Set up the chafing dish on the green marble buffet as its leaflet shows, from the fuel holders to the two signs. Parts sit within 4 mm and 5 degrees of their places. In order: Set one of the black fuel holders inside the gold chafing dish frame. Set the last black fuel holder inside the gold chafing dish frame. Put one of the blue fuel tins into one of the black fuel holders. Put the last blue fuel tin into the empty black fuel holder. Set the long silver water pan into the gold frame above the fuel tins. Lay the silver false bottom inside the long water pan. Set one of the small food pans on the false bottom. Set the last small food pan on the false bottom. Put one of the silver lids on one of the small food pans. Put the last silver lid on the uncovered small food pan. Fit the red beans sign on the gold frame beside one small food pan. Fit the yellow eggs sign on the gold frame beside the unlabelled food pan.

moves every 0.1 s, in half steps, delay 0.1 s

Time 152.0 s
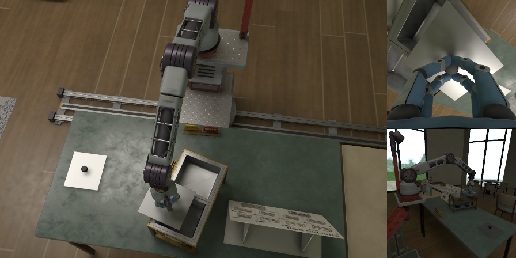C564 R473839342504600495407502464000t519494645i518507645m482507644r482494645e488740430

R544506467488500489500
R546506464487502491500
R544504467490502493500
R537504474
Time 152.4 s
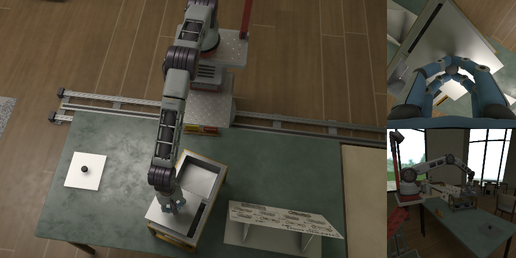C564 R480840336510599488407505464000t519494645i518507645m482507644r482494645e490742429

R519510486
R507514493
R500514500
R499512502
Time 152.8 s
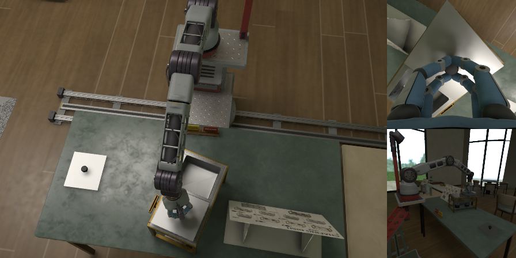C564 R485842332511598487407506464000t519494645i518507645m482507644r482494645e492745427

R498508506
R497506508502500501500
R499504504506498502500
R499506497509498504500
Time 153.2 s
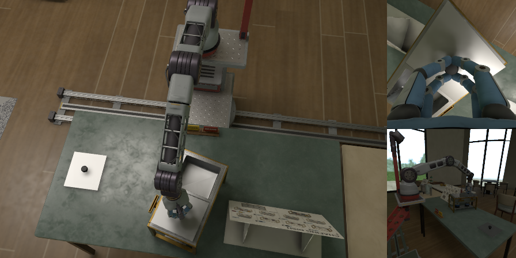C564 R485844333511599487407506464000t519494645i518507645m482506644r482494645e492745427

R499510497509500504500
R498508499
R500508500504500501500
R500508500
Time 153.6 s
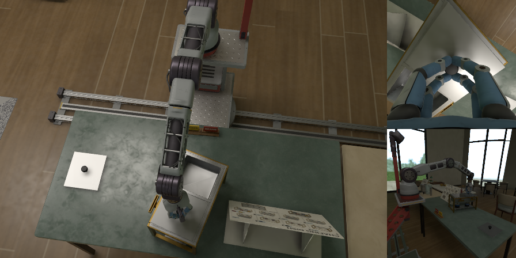C564 R485845333509599492407505464000t519494645i518507645m482506644r482494645e493751425

hold
hold
R500492500
R499476502
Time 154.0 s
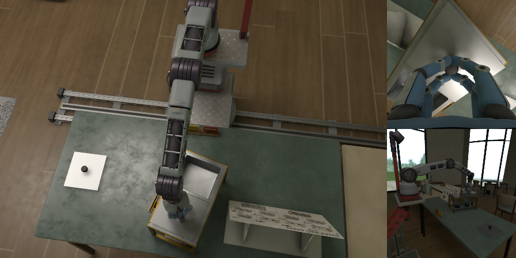C564 R485845333509599493407506464000t519494645i518507645m482506644r482494645e493752425

R490464508
R480464515
R468478522
R463490526
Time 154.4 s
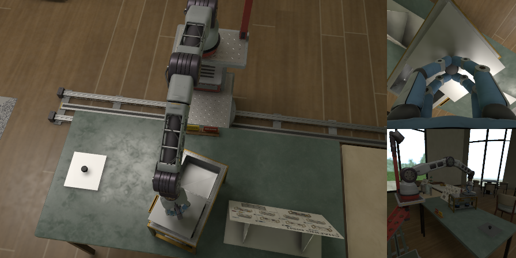C564 R482839335509599493407506464000t519494645i518507645m482506644r482494645e492747427

R461498529
R464498529
R469500525
R476498518
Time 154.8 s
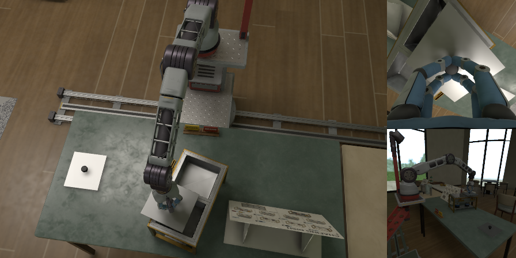C564 R475839340509599493407506464000t519494645i518507645m482506644r482494645e488741430

R489498509
R495498504
hold
hold
hold
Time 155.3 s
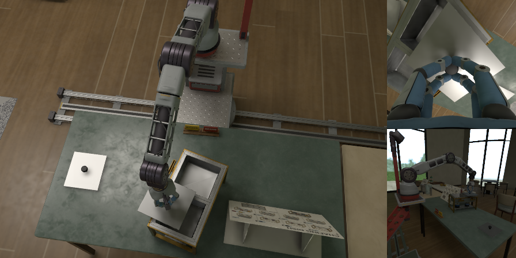C564 R472839342509599493407506464000t519494645i518507645m482506644r482494645e487739431

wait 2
R513502487495500497500
R530504477490500493500
R545506465487500491500
R549506463487500491500
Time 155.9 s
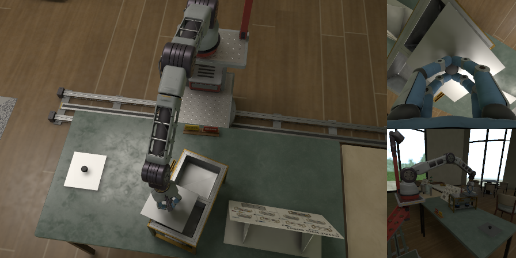C564 R476839339512599489407507464000t519494645i518507645m482506644r482494645e487739431

R545506465490500493500
R535506473
R520508485
R506516494
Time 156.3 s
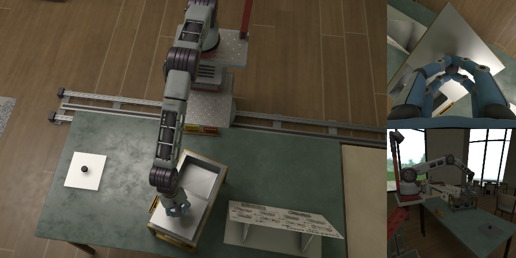C564 R484841332515597484407508463000t519494645i518507645m482506644r482494645e490742429

R500516500
R499514502
R499508504
R497504508503500499500
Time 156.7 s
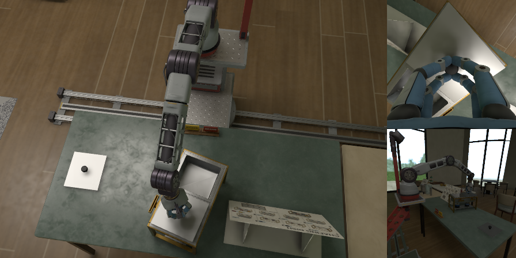C564 R485844332515597484407509463000t519494645i518507645m482506644r482494645e491745428

R498502503506500502500
R498506499508500503500
R501510498508500503500
R499514497508500503500
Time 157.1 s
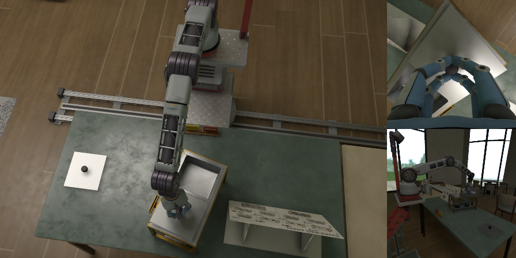C564 R484844333514598487407509464000t519495644i518507645m482506644r482494645e491747427

hold
hold
hold
R500496500
